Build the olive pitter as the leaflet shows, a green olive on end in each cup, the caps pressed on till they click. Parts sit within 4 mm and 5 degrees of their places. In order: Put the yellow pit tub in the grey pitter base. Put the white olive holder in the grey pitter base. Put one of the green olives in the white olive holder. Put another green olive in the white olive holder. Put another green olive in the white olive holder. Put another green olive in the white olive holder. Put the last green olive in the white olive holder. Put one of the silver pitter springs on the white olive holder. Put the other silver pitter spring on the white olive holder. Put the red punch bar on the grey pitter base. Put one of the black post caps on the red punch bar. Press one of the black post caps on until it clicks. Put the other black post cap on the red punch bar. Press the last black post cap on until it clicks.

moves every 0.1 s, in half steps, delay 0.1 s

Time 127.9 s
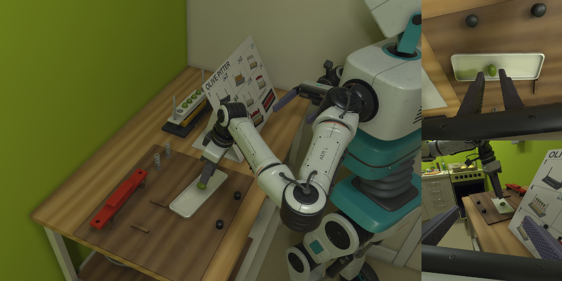C540 R569683500428516432435521573128e675713519 L500705449477596513454500411029e548647373

L498538501
L498538501
L500534500
L500528500
L500516500e502508499
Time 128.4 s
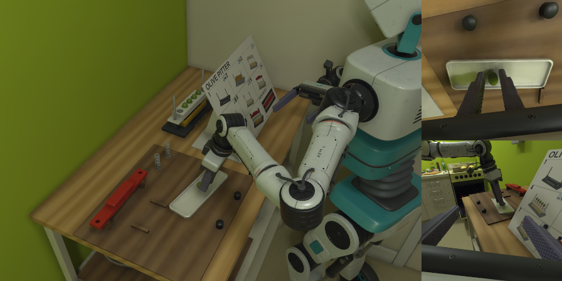C540 R569683500428516432435521573128e675713519 L500715450477597512454500411029e548645373

Le501508502
hold
hold
L500500500500500500497
L500500500500500500496
hold
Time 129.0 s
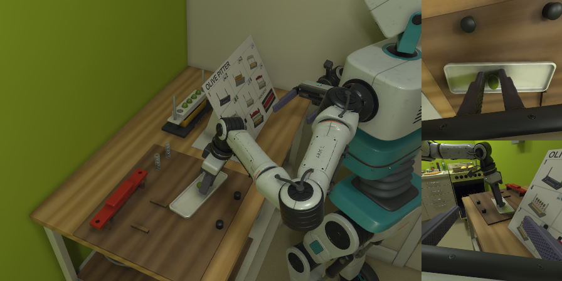C540 R569683500428516432435521573128e675713519 L500717450477596512454500411029e547646373

hold
L500500500500500500497
hold
L500500500500500500497
hold
L500496500
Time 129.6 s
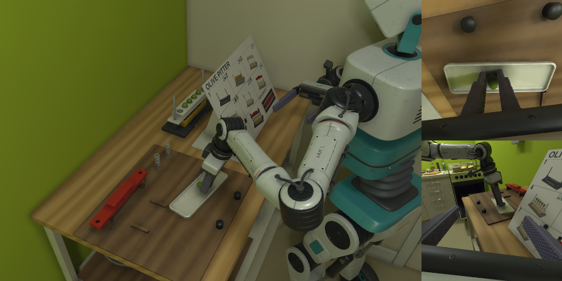C540 R569683500428516432435521573128e675713519 L500717450477596512454500411021e547646373

L500476500502500499500
L500456506503496497500
L495448526513488489500
L486446548523478483500e471514519
L483452562528472479500e465514521
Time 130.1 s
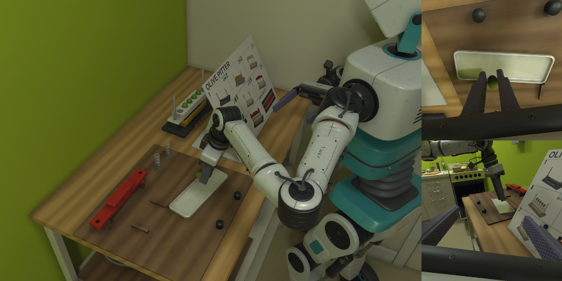C540 R569683500428516432435521573128e675713519 L499707454481597518460509409021e546646374

L481458569530470476500e462504523
L481462569528470472500e457500529
L481460569527470471500
L481460569527472469500
L483460568526472467500
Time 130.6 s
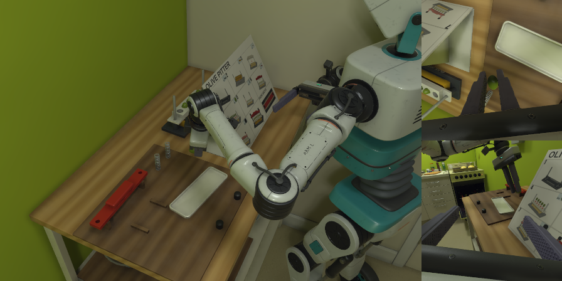C540 R569683500428516432435521573128e675713519 L494696472498591540494540409021e535647381

L481460569523472466500
L480460567523474464500
L480458567523474464500
L480456567520476463500
L482456566517478460500
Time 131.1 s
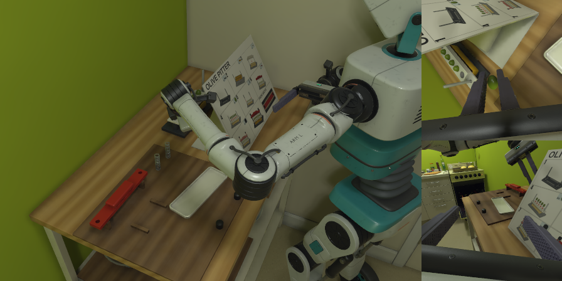C540 R569683500428516432435521573128e675713519 L489684491515578561533554423021e525643390

L482458566516478458500
L481458565516478458500
L481458565516482458500
L479456565514484456500
L479454565512484453500
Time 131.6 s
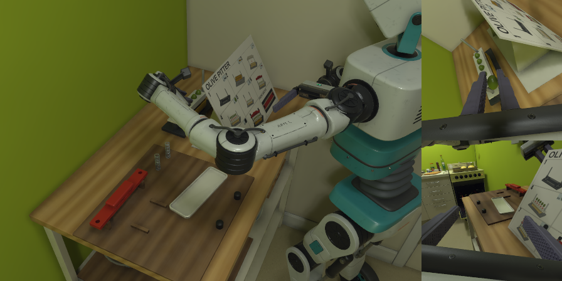C540 R569683500428516432435521573128e675713519 L483672510530559575567543439021e515636403

L481456565512486453500e473474565
L481462563510488453500e474478567
L481486563509490454500
L483526558507494457500
L486564542507496467500
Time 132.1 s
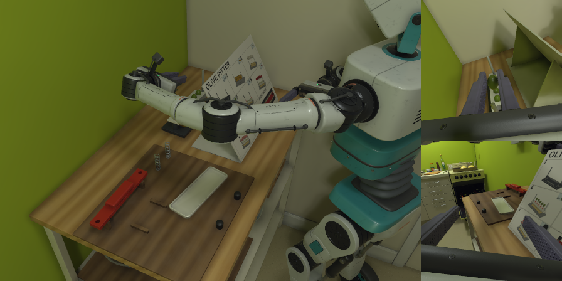C540 R569683500428516432435521573128e675713519 L478665527543535583586512450021e507631422

L491590527505496479500
L495592515502498489500
L498584507
L499564503
L500546500500498500500
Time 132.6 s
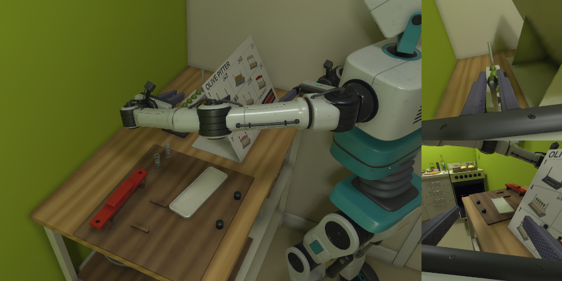C540 R569683500428516432435521573128e675713519 L476687533547526585587500452021e505643438

L500524500
L500508500500500500500
L500500500
hold
hold
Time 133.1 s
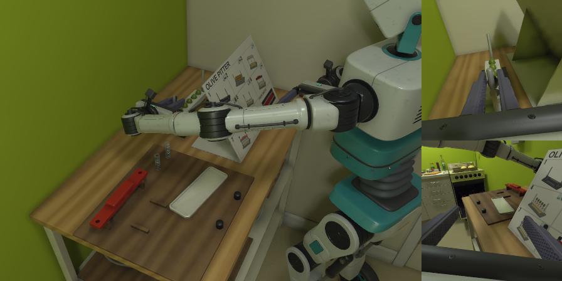C540 R569683500428516432435521573128e675713519 L476692533546525585588500452021e505646441

hold
L501514502
L501528504
L501530504
L500526500
